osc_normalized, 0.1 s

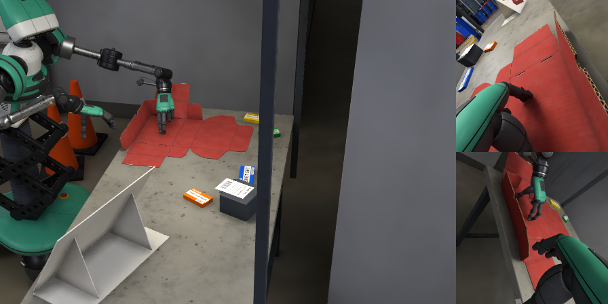R 479 -242 894, 15 -1 -99, 69 71 10, 96, tips 15 -12 123, 21 106 124, 4 106 125, -13 107 122, -28 104 102. L 661 23 794, 2 -3 -100, -26 96 -3, 96, tips 15 14 122, 23 -104 125, 7 -107 125, -10 -40 66, -21 -39 60. Base. Camera 1364 -2209 2071, -16 84 -52, 98 18 0

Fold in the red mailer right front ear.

[0.000, 0.000, 0.000, 0.000, 0.000, 0.000, -1.00, 0.060, 0.010, 0.004, 0.000, 0.029, -0.013, 0.001, 0.009, -0.003, 0.000, 0.000, 0.000, 0.000, 0.000, 0.000, 0.000, 0.000, 0.000, 0.000, 0.000, 0.000, -0.85, -0.006, 0.000, -0.003, 0.000, 0.000, 0.000, 0.000, 0.000, 0.000, 0.000, 0.000, 0.000, 0.000, 0.000, 0.000, 0.000, 0.000, 0.000]
